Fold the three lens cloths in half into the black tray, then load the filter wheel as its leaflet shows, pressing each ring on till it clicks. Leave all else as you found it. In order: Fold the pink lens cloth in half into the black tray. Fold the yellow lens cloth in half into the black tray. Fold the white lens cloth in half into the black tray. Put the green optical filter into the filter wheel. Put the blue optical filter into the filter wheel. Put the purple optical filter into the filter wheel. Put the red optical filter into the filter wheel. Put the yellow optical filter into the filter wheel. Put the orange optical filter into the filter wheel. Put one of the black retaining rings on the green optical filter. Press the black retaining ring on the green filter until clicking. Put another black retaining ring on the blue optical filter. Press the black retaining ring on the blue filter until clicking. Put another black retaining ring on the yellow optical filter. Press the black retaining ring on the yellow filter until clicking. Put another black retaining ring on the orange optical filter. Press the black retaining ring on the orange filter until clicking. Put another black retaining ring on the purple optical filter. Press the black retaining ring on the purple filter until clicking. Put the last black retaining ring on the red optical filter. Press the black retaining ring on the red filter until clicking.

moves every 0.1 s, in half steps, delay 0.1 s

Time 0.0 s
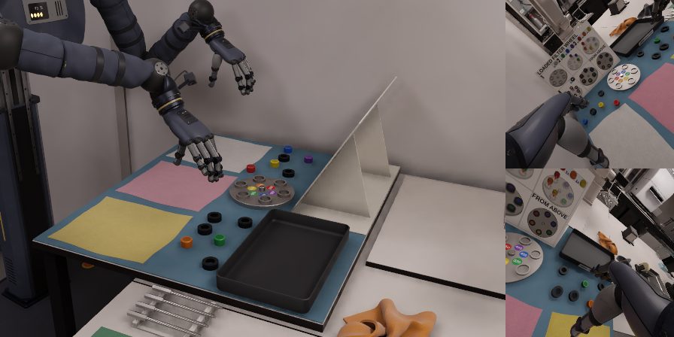C524 R474636540500600500583500444096t515488623i521606624m504606625r487607622l472604602e387563513 L486619643500600500417500556096t515512623i521394624m504394625r487393622l472396602e417619696

hold
Rm500498500
Ri498500500m500481499r500489501l500498501
Ri496500500m500456485r500458494l502476507
Ri495500500m502445462r502437467l506446496
Rm502460457r503451448l507440468
Ri498500500m502484470l505463455
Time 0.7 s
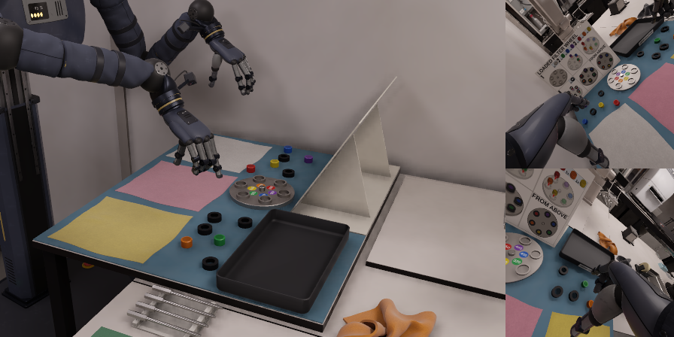C524 R474636540500600500583500444073t515488623i516604624m505547590r489542590l477549597e387563513 L486619643500600500417500556096t515512623i521394624m504394625r487393622l472396602e417619696

Rm501496488l501490466
Rm500499494l500500486
Rm500500495r500500495l500501494
Lm500502500
Li498500500m500519499r500511501l500502501
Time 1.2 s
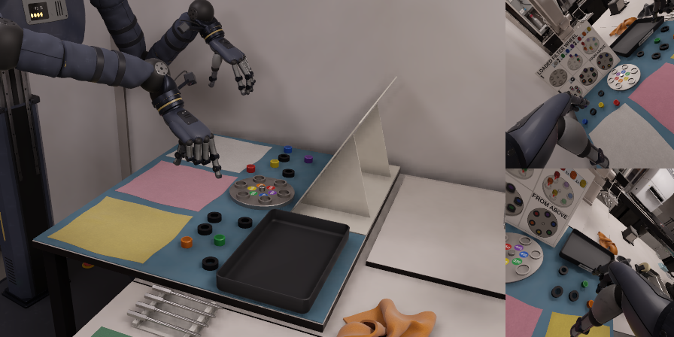C524 R474636540500600500583500444072t515488623i515606624m506544574r490540567l478539560e387563513 L486619643500600500417500556096t515512623i521394624m504394625r487393622l472396602e417619696

Li496500500m500544485r500542494l502524507
Li495500500m502554462r502563467l506554496
Lm502540457r503550448l507560468
Li498500500m502517470l505537455
Ll501510466
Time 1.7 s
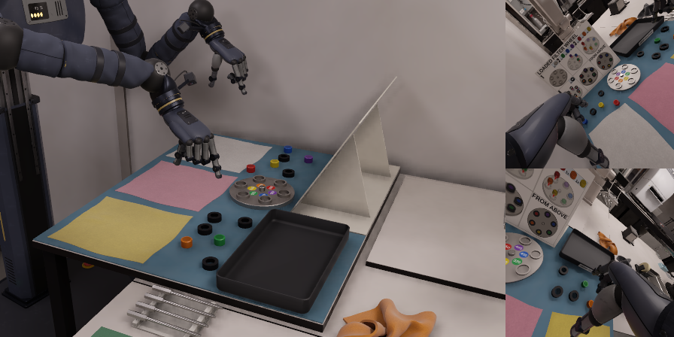C524 R474636540500600500583500444072t515488623i515606624m506544574r490540566l479539560e387563513 L486619643500600500417500556071t515512623i516396624m506456581r490461574l479462576e417619696

Lm500501494l500500486
Lm500500495r500499495l500499494
R499500502
R498504509506502500500 Lr500500498
R494508519516506500500 Lr500500499
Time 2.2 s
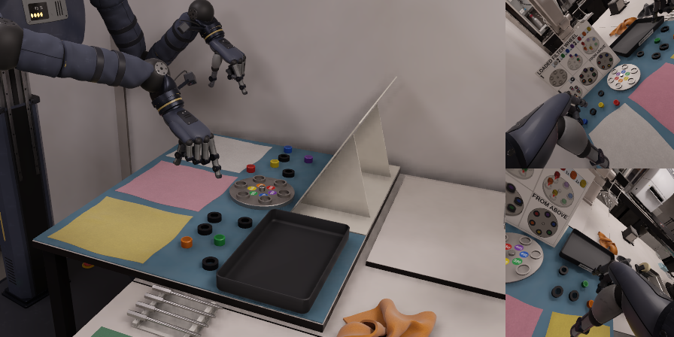C524 R473636541500600502583501444072t515488623i515606624m506544574r490540566l479539560e387563513 L486619643500600500417500556072t515512623i515394624m506457574r490460567l479461560e417619696

R491514532526510501500e496508499
R489516546534512501500e494508498
R484516561544518501500e491516498
R482514572553524504500e489524498
R480510581561528506500e486526498
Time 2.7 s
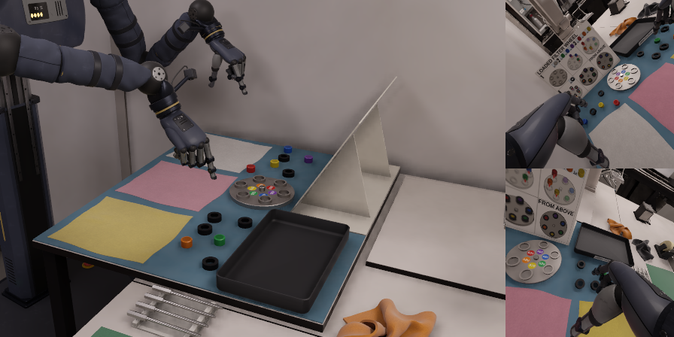C524 R470640556501593536573523436072t515488623i515606624m506544574r490540566l479539560e385567512 L486619643500600500417500556072t515512623i515394624m506457574r490460566l479461560e417619696

R479502591570534508500e486526498
R479492596577540512500e481530497
R482478596583544514500e479534497
R486464592589550520500e476534497
R491452583595556528500e473540500
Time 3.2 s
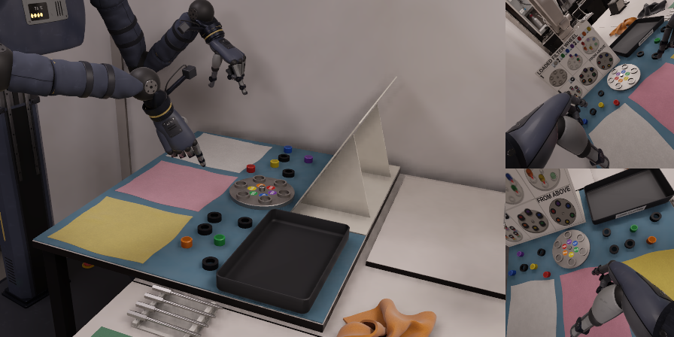C524 R466633585521541589539580454072t515488623i515606624m506544574r490540566l479539560e380575512 L486619643500600500417500556072t515512623i515394624m506457574r490460566l479461560e417619696

R496440571600558535500e470542501
R503432554603562540500e467540501
R509428535605564547500e465540501
R514428515610564554500e463542502
R519432493614564558500e462542504
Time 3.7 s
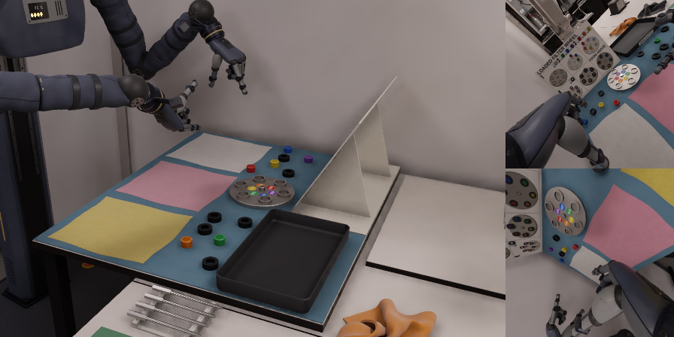C524 R469614595564481574497596527072t515488623i515606624m506544574r490540566l479539560e371586512 L486620643500600500417500556072t515512623i515394624m506457574r490460566l479461560e417619696

R527440476617564563500e464542508
R529456461623566569500e465544512
R529476451625568570500e467544516
R523496446625566570500e472542520
R514516448622564567500e475538523
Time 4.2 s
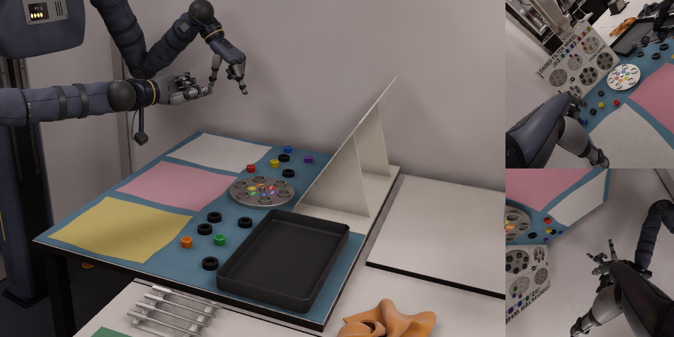C524 R478605581600496498503511599072t515488623i515606624m506544574r490540566l479539560e363595515 L486619643500600500417500556072t515512623i515394624m506457574r490460566l479461560e417619696

R503540452616562565500e477536523
R490552460610560562500e479534524
R480564469606558561500e480532523
R469570478600556559500e482528521
R460572488590554555500e481526518
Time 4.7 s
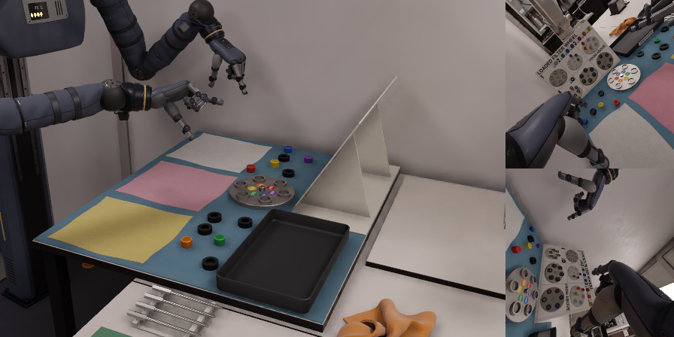C524 R472625570567572483571444543072t515488623i515606624m506544574r490540566l479539560e358603520 L486620643500600500417500556072t515512623i515394624m506457574r490460566l479461560e417619696

R453566496580552552500e483522517
R448564505573550548500e485520517
R447556509564546545500e487518515
R447550512554542542500e488516514
R451540513545536537500e489512512
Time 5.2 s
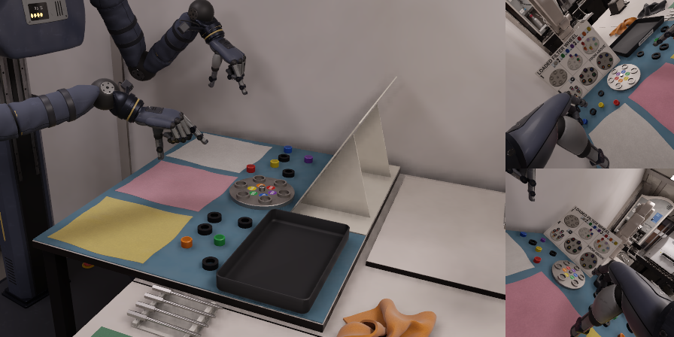C524 R458640573532594512594470484072t515488623i515606624m506544574r490540566l479539560e354608524 L486619643500600500417500556072t515512623i515394624m506457574r490460566l479461560e417619696

R456534514536530532500e491510511
R463526512529524528500e495508509
R470520510521520521500e498506506
R479512508514514515500e499502504
R488508505506508508500
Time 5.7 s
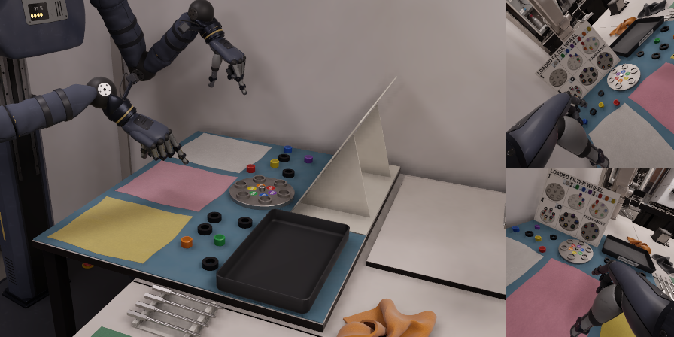C524 R448646577516594530591498459072t515488623i515606624m506544574r490540566l479539560e352610526 L486619643500600500417500556072t515512623i515394624m506457574r490460566l479461560e417619696

R496502502502502504500
hold
hold
hold
R500504500t500508502i500492502 L491502489499498502500t500492502i500508502
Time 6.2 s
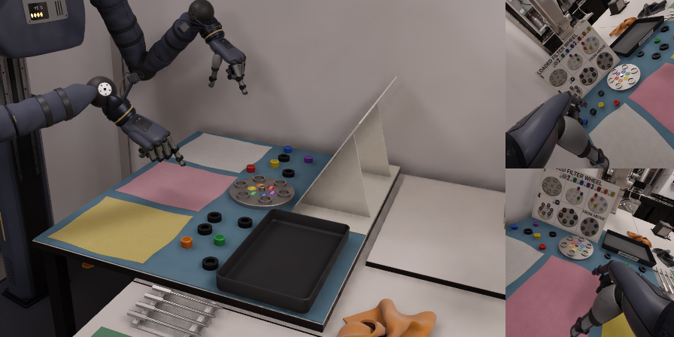C524 R448647577514594531591500458072t515488623i515606624m506544574r490540566l479539560e352610526 L486619643500600500417500556072t515512623i515394624m506457574r490460566l479461560e417619696

R500506500t500512502i500489502 L483506477496498502500t500488501i500511501
R500508500t500512501i500488501 L477510469495498503500t500488501i500512501
R500510500t500510500i500489500 L474514463493496505500t500489500i500511500
R499514502t500509499i500490499 L469520457490494505500t500489500i500512500
R499516502t500510500i500489500 L464524450488494505500t500489500i500512500
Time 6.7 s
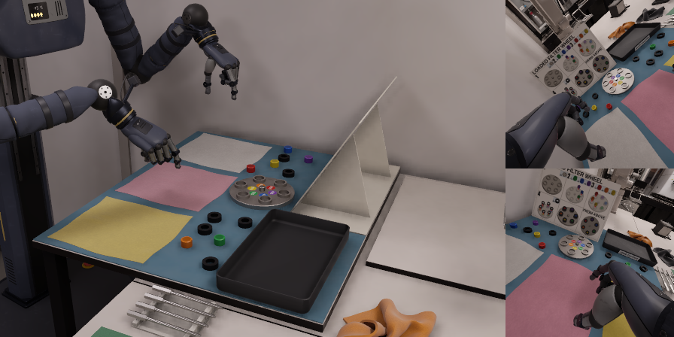C524 R448649577514594531591500458046t515505625i515587625m506544574r490540566l479539560e351611527 L480623634497600494415500553045t515495625i515413626m506457574r490460566l479461560e412622691

R500518500t500510500i500495500 L458532445486494507500t500497500i500503500
R502520501t500504500i500495500 L456542440485494508500t501485499i501514499m500500498r500499498l500500498
R502522501t500503500 L456552440484492510500t500497500i500502500m500500501r500499500l501500500e444510482
R500524503i500496500 L458558442484490510500t499498500m500500501r500500501e451504502
R500526503t501513498i501486498m500500498r500501498l500500498 L463564449484490510500t499503500i499495500l500500501e460496521
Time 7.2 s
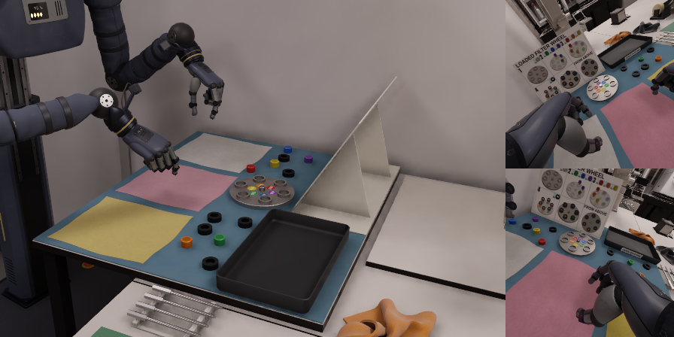C524 R448655577514594531591500458033t515513625i515579625m506544574r490540566l479539560e350612529 L469635618490598480412501547030t515484625i516423625m506457574r490459566l479461560e399625686

R500526503t500503500i500496500m500499500r500500499l500500499 L467568455484492510500e461496517
R502524501t499498500i499505500m500500501r500500501 L474568463485494508500e472494520
R502522501t499494501r500500501l501500501 L481566470488494505500e478496516
R500518500 L487562478e482498505
R499516502t500499500 L489558482e492498506
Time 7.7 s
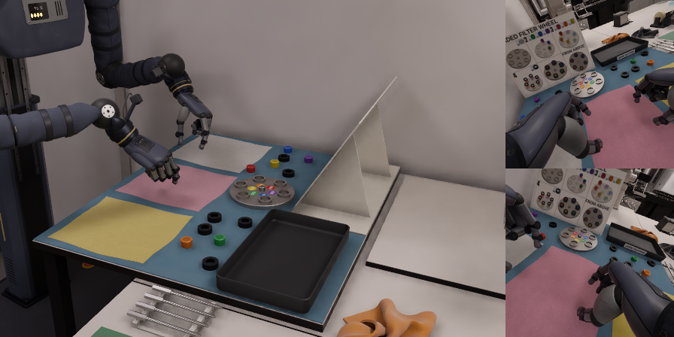C524 R448661578514594531591500458032t515515625i515579625m506544574r490540566l479539559e350614530 L462652608486594469409500542032t515485624i515421625m506457574r490460566l479461560e392624690

R499514502 L493552486e507494514
R500512500 L495546490e506496511
R502508501 L498538493
R502508501 L498530496
L498516499
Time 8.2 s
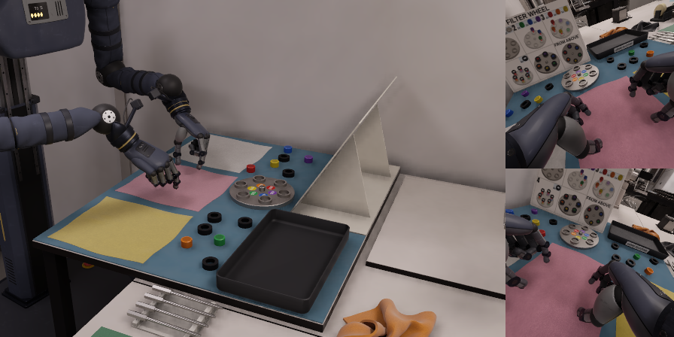C524 R448664578514594531591500458032t515514625i515579625m506544574r490540566l479539559e350614531 L461664606486594469409500542032t515485624i515421625m506457574r490460566l479461560e392623691

hold
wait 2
R498502499 L501502498
R498508499 L501506498
R501512498 L501512498
R503514500 L500514500
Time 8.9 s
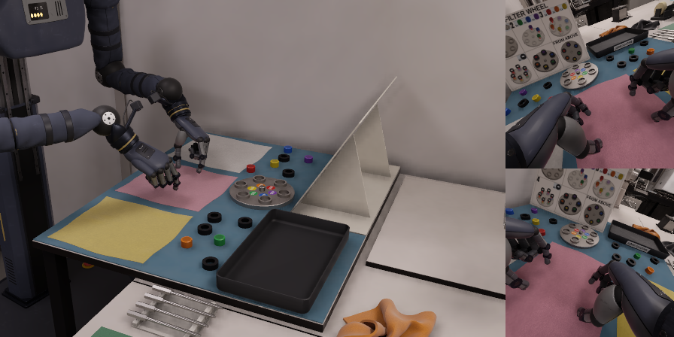C524 R448666578514594531591500458032t515514625i515579625m506544574r490540566l479539559e349615532 L461665606486594469409500542032t515485624i515421625m506457574r490460566l479461560e392623691

R502512501 L502514501
R500510500 L502510501
L501504498
R500502500
hold
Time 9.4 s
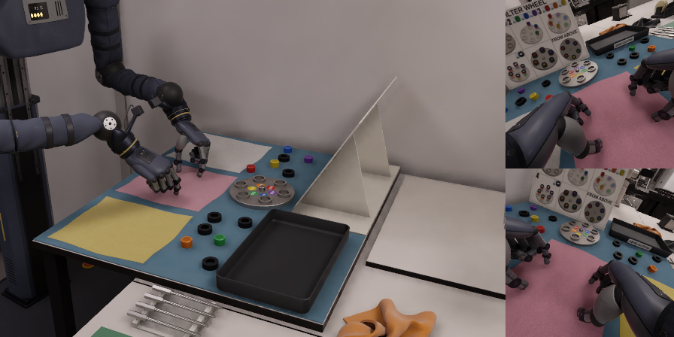C524 R449668578514594531591500458032t515514625i515579625m506544574r490540566l479539559e349615532 L461668605486594469409500542032t515485624i515421625m506457574r490460566l479461560e392623690

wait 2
R502502501 L500502500
R502506501 L498504499
R500508503 L498504499
R500510503
R500512503 L500504500
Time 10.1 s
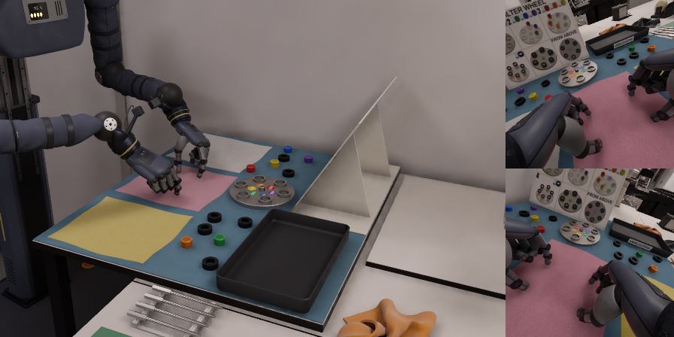C524 R449668578514594531591500458032t514514624i515579625m506544574r490540566l479539559e350615533 L461668605486594469409500542031t514485624i515421625m506457574r490460566l479461560e392623690

L500506500t501501500
R499510502
Rt501500500
L500506497
Rt502500500 Lt501502500
L498506499
hold
Rt502500501 Lt501501501
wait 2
R499510502502502501500 L500508500500500503500
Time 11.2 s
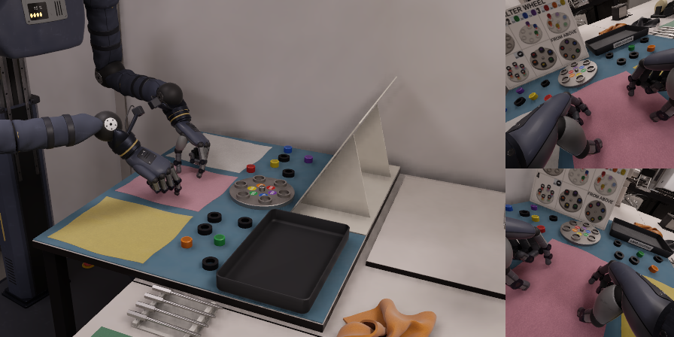C524 R449668578514594531591500458032t514514624i515579625m506544574r490540566l479539559e350615533 L461668605486594469409500542031t515485624i515421625m506457574r490460566l479461560e392624690

L500508500502500504500
R502510501502500504500t503500500 L501508498502500504500t502502500
R502510501502500504500t503500500 L498508499502500504500
Rt501500500i500500501 Lt500501500
Rt499499500 L500506500t499499500
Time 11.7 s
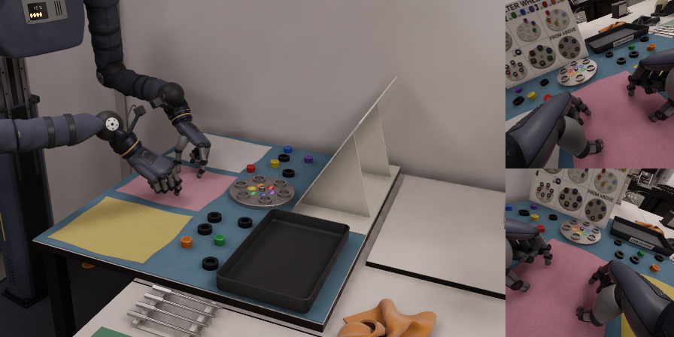C524 R449668578512594532591502458031t517515625i515578625m506544574r490540566l479539559e351615533 L461668605483594470409498542033t516487625i515421625m506457574r490460566l479461560e393624690

R499512502t498499500i501501501 L500508500i500500501
hold
Rt499500500
Ri501502501
Li500499500
hold
Rt500504500i500496500 Lt500496500i500505500
R497512503500500503500t500505500i500494500 L498508499502500501500t500495500
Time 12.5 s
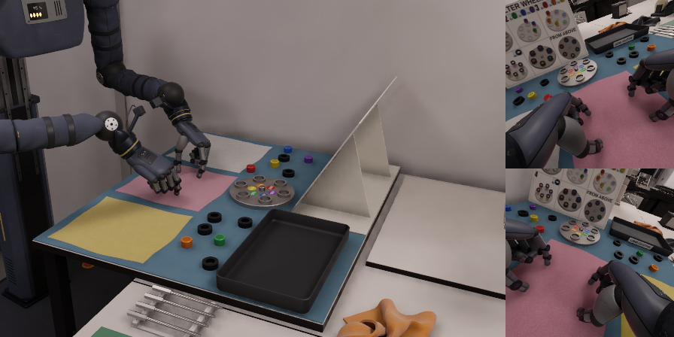C524 R449668578513594532591502458032t515514625i515578626m506544574r490540566l479539559e350615533 L461668605484594469409498542032t515486625i515421625m506457574r490460566l479461560e393624690

R497510503t500505500 L498508499500500500500t500495500
R497510503502498501500t500505500i500494500 Lt499495500i500506500
Rt500505500i500493500 L496508502502500501500t499496500i500506500
R495510503500500503500t500505500i501492500 Lt500496500
Rt500504500i501491499 Lt500495500i500507500
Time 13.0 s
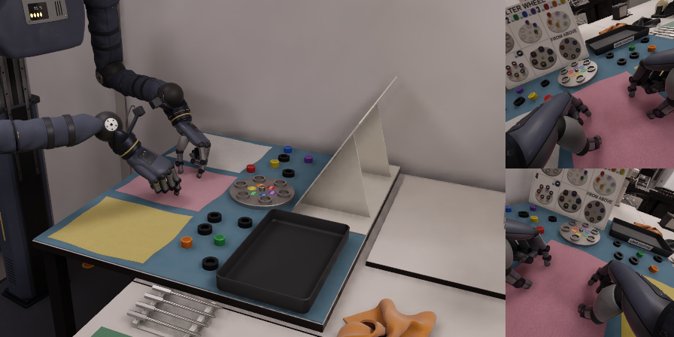C524 R449668578514594531591500458022t515523625i515576626m506544574r490540566l479539559e350615533 L462668605485594469409500542024t515479625i515423626m506457574r490460566l479461560e392624690

Rt499505500i500490499 L497510500t500494499
Rt500505500 Lt500495499i501508499
Rt500505500i500491499 Lt500495500i501510499
Rt500505499i500491499 Lt500497500
R496512502t500505500 Lt500497500i500508499
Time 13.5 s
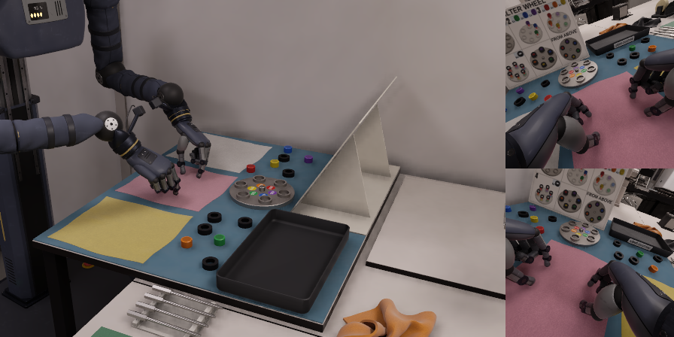C524 R450668578514594531591500458014t515530625i515573626m506544574r490540566l479539559e350615533 L462668605486594469409500542016t515471624i515425626m506457574r490460566l479461560e392624690

Ri501490499 Lt500496500i500508499
Rt500503500
Rt500505500i501490499 Li500508499
Ri501490499 Lt499497500
Rt500504500i501489499 Lt499497500
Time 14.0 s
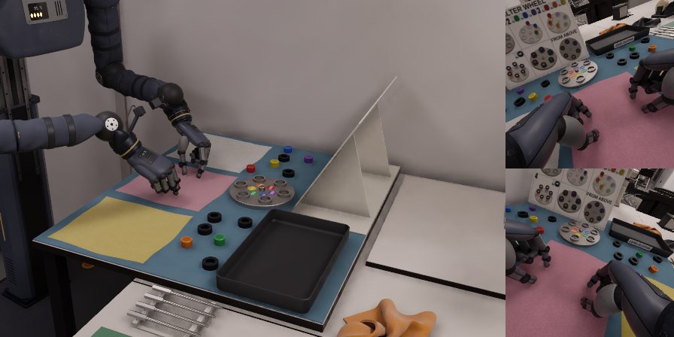C524 R450668578515594531591500458007t515535625i515571627m506544574r490540566l479539559e350615533 L462668605486594469409500542012t515468624i515425626m506457574r490460566l479461560e392624690

Rt500505500i501488499 Lt500496500
R492510503i501487499 Lt500496500i500504499
Rt499505500i501486498 Lt500496500
Rt499506499i501486498 Lt500496500
R496512502t500505500i501489499 Lt500496500i500501500
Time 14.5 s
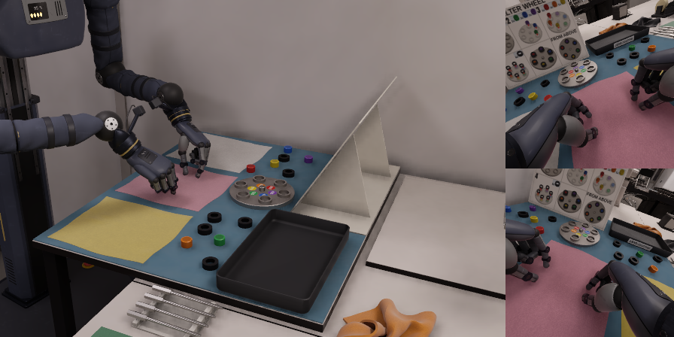C524 R449668578514594531591500458000t515542625i515562627m506544574r490540566l479539559e350615533 L461668605485594469409499542006t515462625i515427625m506457574r490460566l479461560e392624690

Ri501490499 Lt500496500
Rt500503500i502489498 L500508500t500495500
Rt500504499i501491498 Lt500493500
Rt501517494i503480493m500500498r500500498l500500499
Rt503529487i506468485m500500497r500500497l500500497 Lt499493499
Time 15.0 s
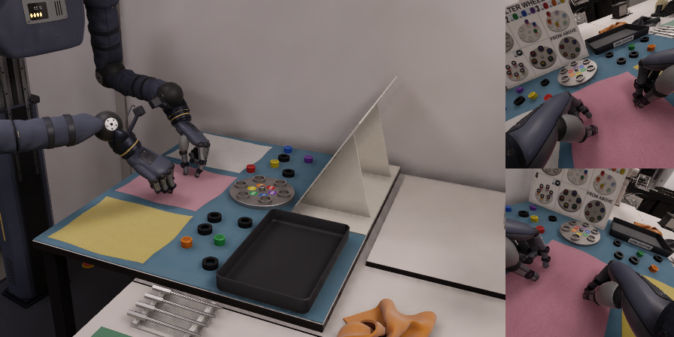C524 R449668578514594532591501458000t515546625i516556627m506544574r490540566l479539559e350615533 L461668605484594469409499542002t515459626i515427626m506457574r490460566l479461560e393624690

Rt505538479i509460477m500500497 Lt501482494i502517497m500500499r500500498l500500499
Rm500500497r500500497l501500497 Lt503469486i504529491m500500497r500500497l501500497
Rm500500497r500500497 Lt505459478i506535485m500500497r500500497
Rm500500497r500500497l501501498 L503502500t504468481i505528486m500500497r500500497l501499497
Rm500500497r500500497l500500498 Li505528487m500500497r500500497l501500497
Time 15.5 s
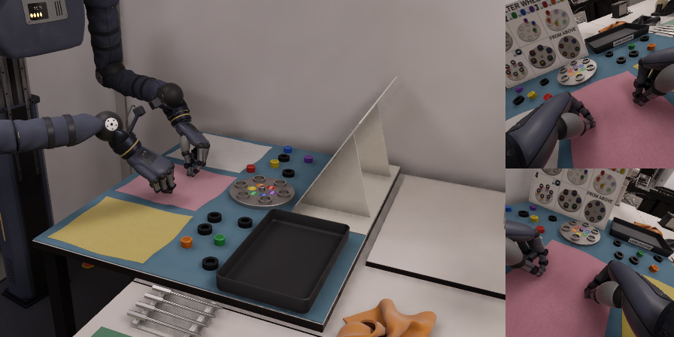C524 R449668578514594532591501458000t512548624i516555627m506545570r491540561l479539555e350615533 L461669605484594470409498542000t516448623i516439623m506456572r490460563l479461557e393624690

Rm500500497l500500498 L503504500m500500497r500500497l500500498
Rm500500497r500501497l500500498 Lm500500497r500500497l500500498
Rm500500497l500501498 L500504500m500500497r500500497l500500498
Lm500500497l500499498
Rm500500497r499501499l500501499 Lm500500497r500499498l500499498
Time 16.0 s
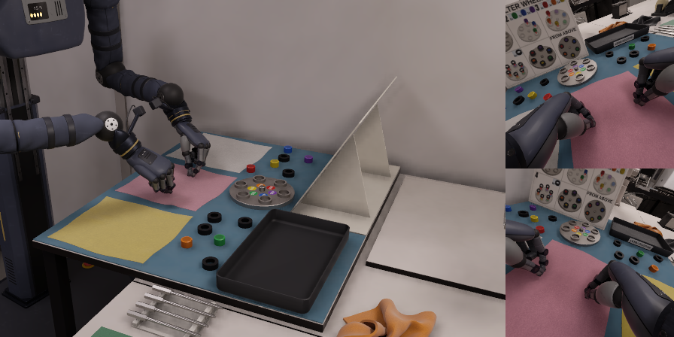C524 R449668578514594532591501458000t512548624i516555627m506546567r491541557l479540552e350615533 L461669605484594469409499542000t517448623i517440624m506455568r491460559l479460553e393624690

Rr499501499l500501499 Lm500500497
Lm500500497r499499499l500499499
Rm500500498r500501499 Lm500500497r499499499l500499499
hold
Rr500501499 Lm500500498r500499499
Lr500498499
Rm501499498
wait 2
R496508502 L500502500
R496504502 L498498499
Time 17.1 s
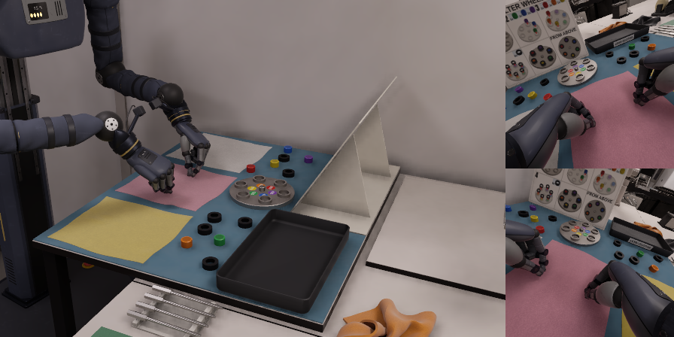C524 R449668578514594532591501458000t512548624i516555627m507546565r490543556l478541551e350615533 L461669605484594469409499542000t517448623i517439624m506455563r490457556l478458551e392624690

R496496502 L500492500t503469482
R497488500m500499498 L500484500
R500480500 L500478500
R500478500 L501478498t499505502i499500502m500502511r500503510l501502509
L501486498t499508502
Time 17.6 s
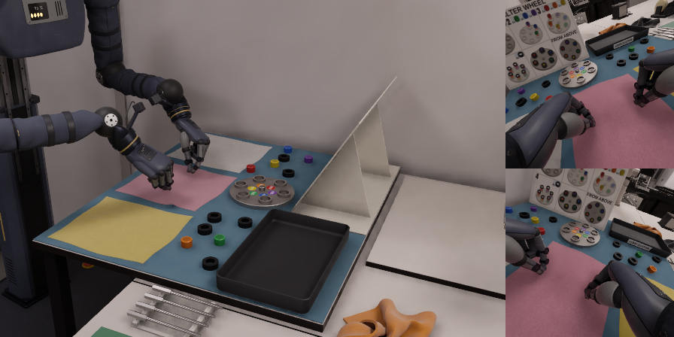C524 R449665578513594532591502458000t512548624i516555626m506546564r490543556l478541551e350615532 L461665605484594470409498542000t516449623i516439625m506456565r490458558l479459553e393624690

R500496500t503496501i501496499m500498500r500500502l500500501 L500496500t498508501i499502501
Rt503494500i501497499m500498504r500499505l501499504 Lt499505500i500506500
R500500500m500498506r500498507l501498506 L500500500i500506500
Rt502512494i503485494m500499504r500499504l501499503 Lt500501500i501506500
Rt502515494i503483494m500500497r500500498l500500498 Li501507499
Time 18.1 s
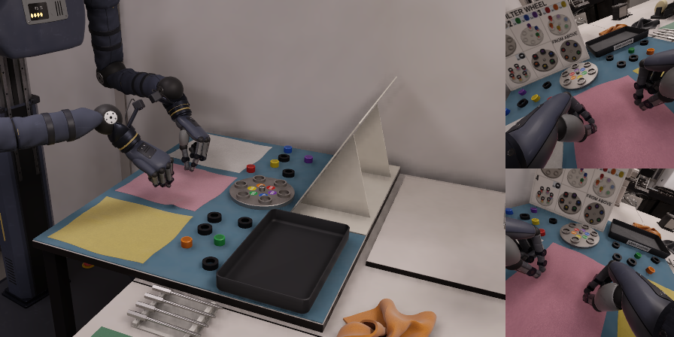C524 R449664578513594532591502458000t514543624i518553626m506544569r490541562l479540556e350615532 L461664605484594470409498542000t515457625i516444626m506457574r490460566l479461560e393624690

R500500500497500500500t501508497i501491497m500500496r500500498l500500498 L500498500499500502500t500503500i500501500
R500498500493500502500t500486501i497509501m500500501r500500501l500500501 L500496503496500502500t500518502i499485502
R500494503488500505500t501470502i497530502m500500506r500498503l500500503 L502494504490500502500t500528501i498472501
R500494503483500507500t501465501i497538501m500500507r500498504l500499503 L500492506488500505500t500533499i499470499
R500494503479500508500t500472499i497529499m500500505r500499503l500500502 L502490507483500507500i500479497
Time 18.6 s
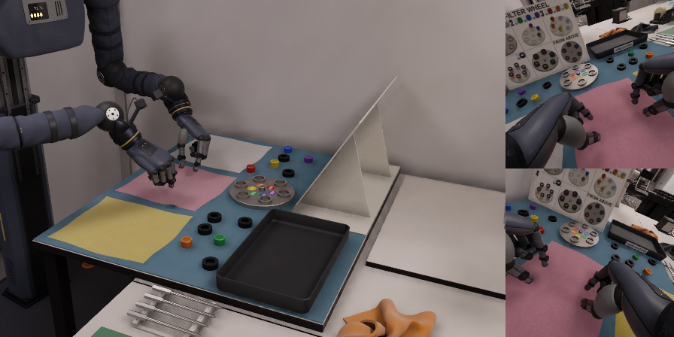C524 R449664578510597524591501458028t515518626i518578628m506544572r490539563l478539557e353615533 L461663605482592464409499542030t515484626i515421627m506456574r490460566l479461560e393623692

R500492503475500510500l500500502 L503486508481500507500
R500492503474500512500i499503498r500501501 L502488510481500507500i500496499
R500492506478498510500r500501501l500500502 L502488507483500507500
R500494503482498508500r500501501 L502492507486500507500
R500496500486500507500t501501501l501500501 L502494504489500504500
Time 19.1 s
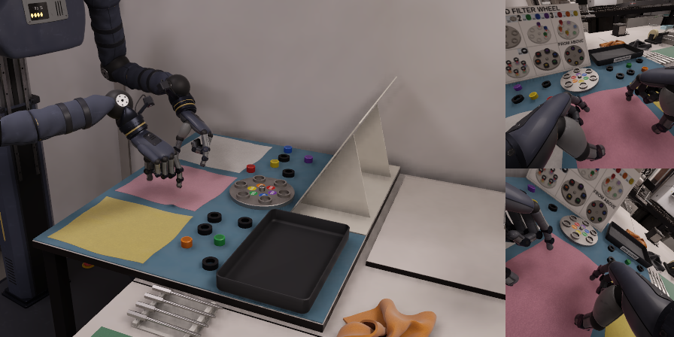C524 R448662578502600504591500458049t515503624i515590625m506543574r490540565l478539559e360614537 L462659607477584450409500542048t515496624i515411625m506456574r490460566l479461560e395620699

R500498500492500503500 L500496503493500502500
Rt500501500
hold
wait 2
Rt500499500i500501500m500500501
Rt500495501i501505501m499501514r500499505l500499501
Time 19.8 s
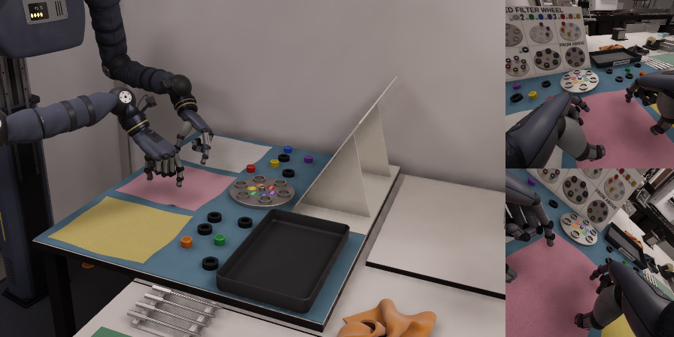C524 R448662578500600500591500458048t515504624i515590625m506543574r490540566l479539560e361614538 L462659607476582448409500542048t515496624i515411625m506456574r490460566l479461560e395620700

Rt500490500i503511500m498515535r499503528l501497516
Rt500487499i505511499m498545546r496530551l498511539
Rt500489498i505509498m499553534r495556547l493545545
Ri503505499m500544514r497561524l491564524
Rm500523501r501534504l495548503
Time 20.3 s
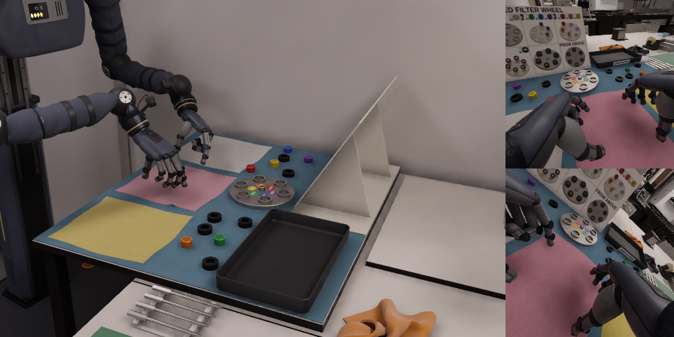C524 R448662578500600500591500458096t515489623i521605624m504596626r486591623l473579610e361614538 L462659607476582448409500542048t515496624i515411625m506456574r490460566l479461560e395620700

Rm500511500r502514498l500523494
Rr501506499l501508496
Rm500502500l500504498
Rl500502499
Lt500502500i501497500m500500504r500500501
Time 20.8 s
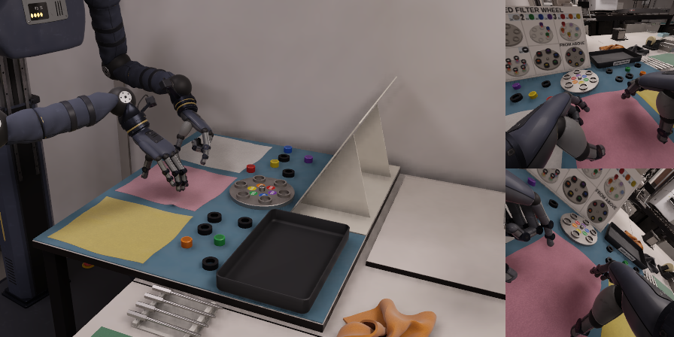C524 R448662578500600500591500458096t515488623i521606624m504607625r487607621l472603603e361614538 L462659607476582448409500542048t515496624i515411625m506456574r490460566l479461560e395620700

Lt500507501i503492501m499497521r500502512l500501504
Lt500512500i505488500m498475542r498488541l501500525
Lt500513499i505491500m498452543r496461553l497477545
Li503492498m499444526r497436539l492443538
Lm500468509r500453515l493442517
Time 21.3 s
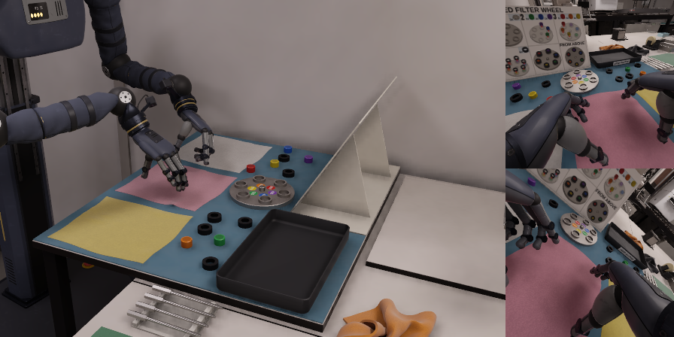C524 R448662578500600500591500458096t515488623i521606624m504607625r487607621l472604602e361614538 L462659607476582448409500542091t515510624i521397625m504412625r486423622l475437607e395620700

Lm500482500r501476500l497460496
Lm500492499r501488498l500484494
hold
Lm500498500r500495499
hold
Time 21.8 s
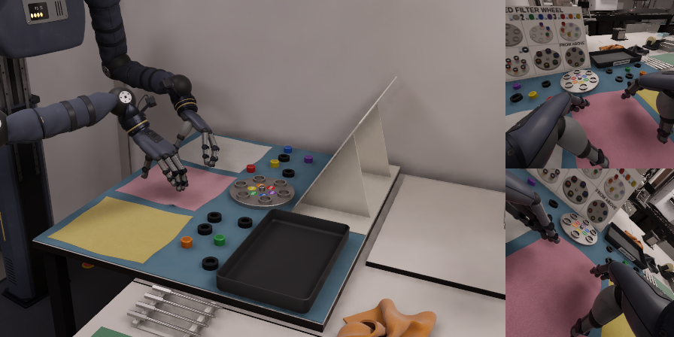C524 R448662578500600500591500458096t515488623i521606624m504607625r487607621l472604602e361614538 L462659607476582448409500542096t515512623i521397625m504394625r488393622l472396602e395620700

hold
Rt500502501i500499500m500499500r500499500l500499500
R500502500t500510502i500491501m500490500r500490500l500493504 Ll500499500
R500506500i500493501m500488500r500488500l500492504
R500510500t500506501i500494501m500490500r500495500
R500512500i500495500r500496500l500498501
R499514502l500499501
